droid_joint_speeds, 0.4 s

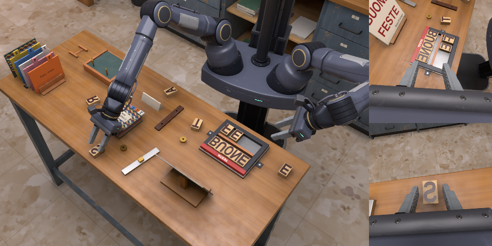R joints 17 48 3 69 129 -23 36, 707 -411 45, 61 -21 -77, -32 -95 0, 46. L joints 49 52 86 77 146 -85 -62, 512 188 217, 0 -66 -75, -100 0 0, 46. Torso joints 495. Base. Camera 1305 212 1143, -58 -26 -77, -41 91 0

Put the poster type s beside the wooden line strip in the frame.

[-0.01, 0.06, -0.04, -0.04, -0.02, 0.02, 0.05, 0.58, 0.00, 0.00, 0.00, 0.00, 0.00, 0.00, 0.00, 0.59, 0.000, 0.000, 0.000, 0.000]
